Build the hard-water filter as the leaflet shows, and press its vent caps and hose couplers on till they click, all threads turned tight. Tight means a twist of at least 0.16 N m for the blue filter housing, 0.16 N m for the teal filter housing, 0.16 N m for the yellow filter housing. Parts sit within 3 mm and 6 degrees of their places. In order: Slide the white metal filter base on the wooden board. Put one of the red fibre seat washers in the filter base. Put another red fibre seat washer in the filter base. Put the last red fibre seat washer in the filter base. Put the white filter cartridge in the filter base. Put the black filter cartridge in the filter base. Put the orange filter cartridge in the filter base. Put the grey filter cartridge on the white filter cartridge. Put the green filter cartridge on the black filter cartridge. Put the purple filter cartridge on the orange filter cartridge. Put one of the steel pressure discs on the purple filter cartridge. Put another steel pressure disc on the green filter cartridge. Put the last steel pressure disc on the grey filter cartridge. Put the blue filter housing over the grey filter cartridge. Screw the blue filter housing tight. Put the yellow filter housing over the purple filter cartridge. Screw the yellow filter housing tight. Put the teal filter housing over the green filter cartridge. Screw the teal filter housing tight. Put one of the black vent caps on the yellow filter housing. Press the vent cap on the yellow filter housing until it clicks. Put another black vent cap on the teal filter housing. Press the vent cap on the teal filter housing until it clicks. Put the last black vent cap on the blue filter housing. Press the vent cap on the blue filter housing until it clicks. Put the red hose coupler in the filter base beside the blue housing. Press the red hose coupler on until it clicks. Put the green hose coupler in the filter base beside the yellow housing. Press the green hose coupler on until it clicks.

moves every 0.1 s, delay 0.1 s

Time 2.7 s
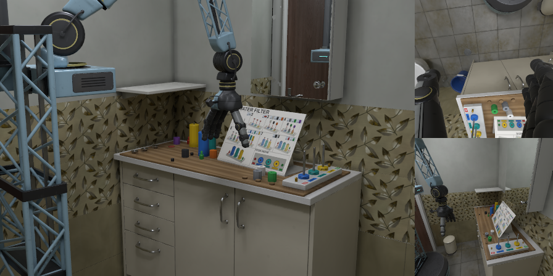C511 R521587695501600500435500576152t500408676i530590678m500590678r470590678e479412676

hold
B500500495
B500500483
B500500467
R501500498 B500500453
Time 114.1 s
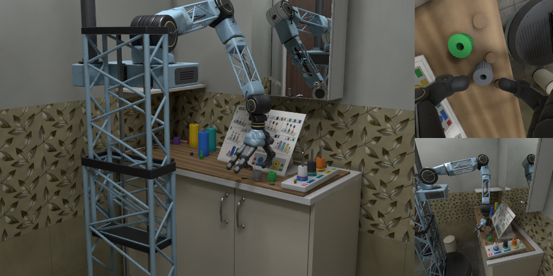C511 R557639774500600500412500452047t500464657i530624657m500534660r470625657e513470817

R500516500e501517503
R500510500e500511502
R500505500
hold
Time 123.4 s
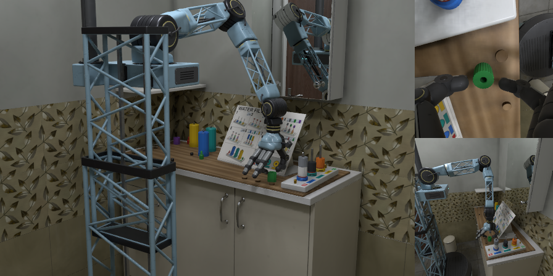C511 R572641767500600500419499441049t500463658i530625657m500535660r470624657e525474810

R500511499e503510500
hold
R499502500
hold
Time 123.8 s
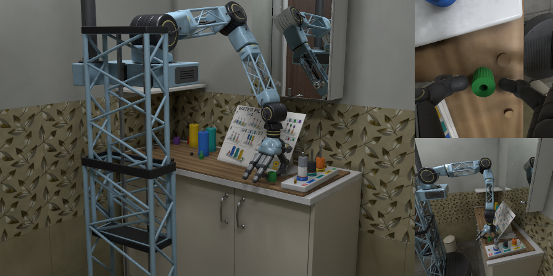C511 R572645767500600500419499441049t500463658i530625657m500535660r470624657e527479810

hold
Rt500502500m500498500
R501501500t500505500m500495500
Rt500508500m500491500
Rt500509500m500495500
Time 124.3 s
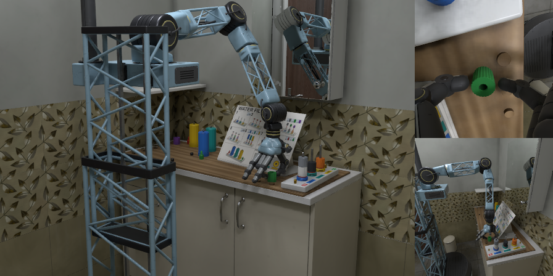C511 R572645767500600500419500441045t500464658i530625657m500533660r470624657e527479810

Rt500506500m500495500
Rt500504500m500496500
Rt500499499m500498499r500500501
Rt500501498i500497503m500494497r500497503
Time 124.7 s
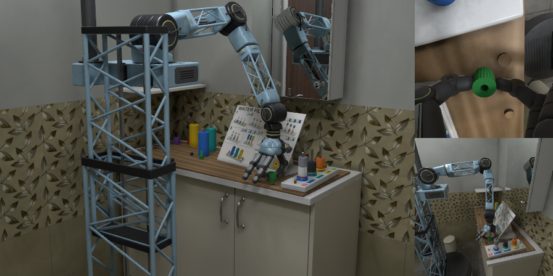C511 R572645767500600500419500441032t500472658i530625657m500527660r470625657e527479810

Rt500503498i500493506m500491496r500493506
Rt500504498i500491508r500493506
Rt500506498i500492506m500491497r500492506
Ri500492506r500492506
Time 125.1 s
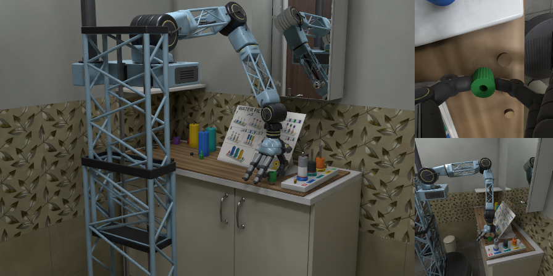C511 R572645767500600500419500441030t500471657i530618663m500525659r470618662e527479810

Ri500493505r500492506
Rt500506498r500492505
R500498500r500492505
R501493499501498500500i500501499r500492505
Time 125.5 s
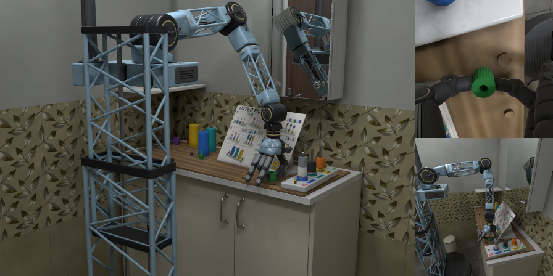C511 R572645767500600500419500441030t500471657i530606671m500525659r470608669e527479810

R503486498501495500500r500492505
R508478497500489500500r500493504
R513472496500482500500e495483500
R518468494500475500500
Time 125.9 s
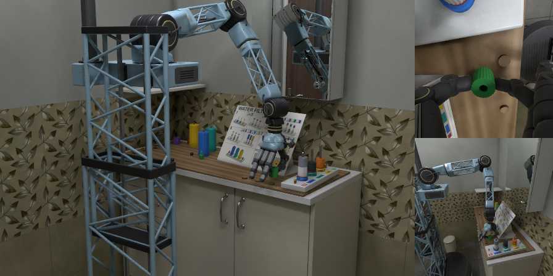C511 R574638766500600500427500432030t500472657i530603673m500525659r470600675e526474810

R520468493500472500500
R522468493500470500500
R522469492500470500500r500498500e500483495
R522470494500470500500
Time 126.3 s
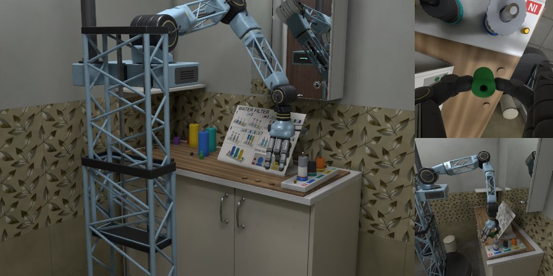C511 R583625763500600500461500408030t500472657i530603674m500525659r470598675e526466808

R521472495500471500500r500498501
R522474497500471500500
R523477499500470500500e502487494
R524479503500470500500e503491494
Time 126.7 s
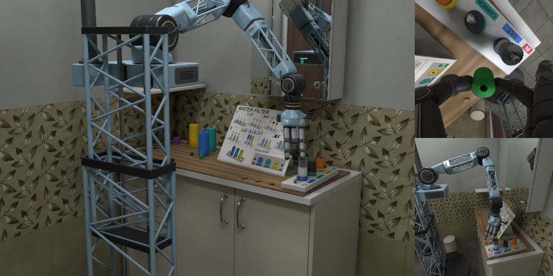C511 R592613761500600500504500400030t500472657i530603674m500525659r470596676e527459805

R524483505500471500500e505493493
R526486506500471500500e508496492
R526488506501471500500e509498492
R526490506501472500500e510498491
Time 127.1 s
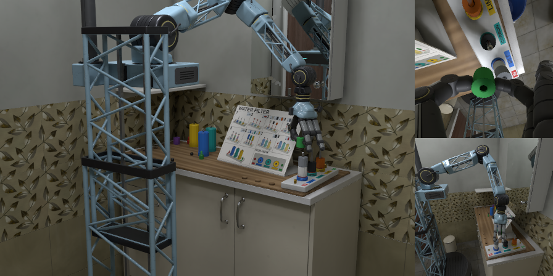C511 R603606764500600500547500412030t500472657i530603674m500525659r470596676e529456802

R526493506500473500500
R522499505500478500500
R516504503501485500500
R508504502501492499500
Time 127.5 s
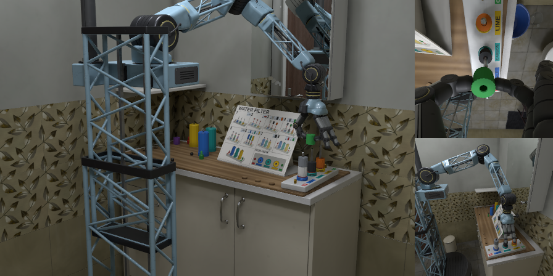C511 R613604766500600500575500434030t500472657i530603674m500525659r470596676e533456798

hold
hold
hold
hold
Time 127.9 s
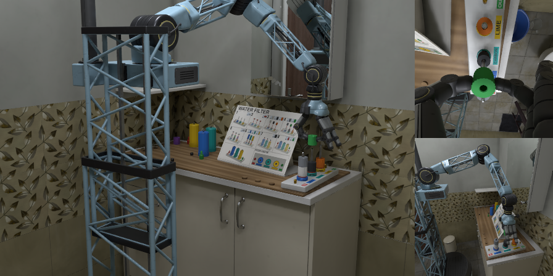C511 R614605766501600501578500437030t500472657i530603674m500525659r470596676e535457797

hold
R500506501
R501512502
R501514501
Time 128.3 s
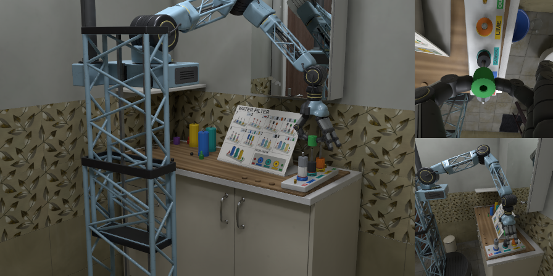C511 R614606767501600501578500437030t500472657i530603674m500525659r470596676e535457797

R501513500
R500517500
R499523500e505519502
R500527500e506522502
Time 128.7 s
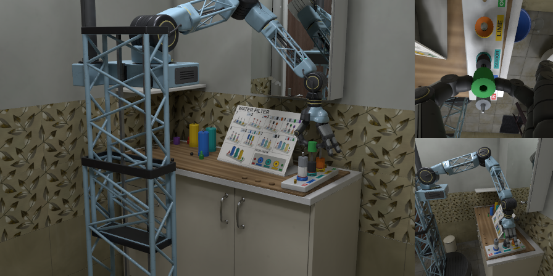C511 R614613767500600501578500437030t500472657i530603674m500525659r470596676e538462797

R500525500
R500518500500500500500
R500510500
R500505500
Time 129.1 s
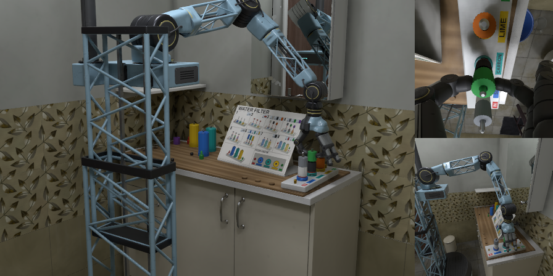C511 R614623767500600500578500437030t500472657i530603674m500525659r470596676e540470797

hold
hold
hold
R500500500t500503499i500503498m500495499
Rt500500499i500501500m500499500
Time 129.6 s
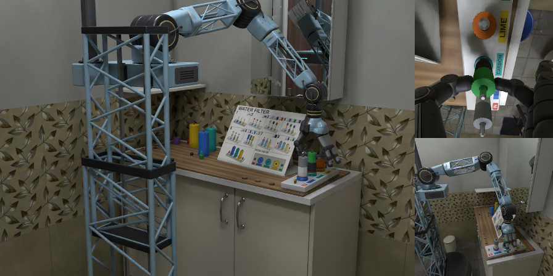C511 R614624767500600501578500437030t500472657i530603674m500525659r470596676e541471797

R500501500t500499500m500501500
Rt500499500
Rt500499500i500500501m500501500
Rt500499500i500500501m500502500r500502499
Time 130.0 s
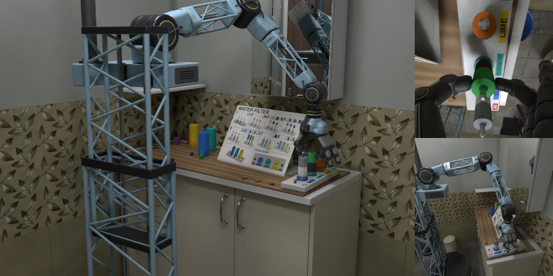C511 R614624767500600501578500437033t500470657i530603673m500527660r470596676e541471797

Rt500495500i500503499m500506499r500505497
Rt500491501i500512492m500508500r500516491
Rt500494500i500518487m500506500r500518489
Rt500497500i500515489r500518488
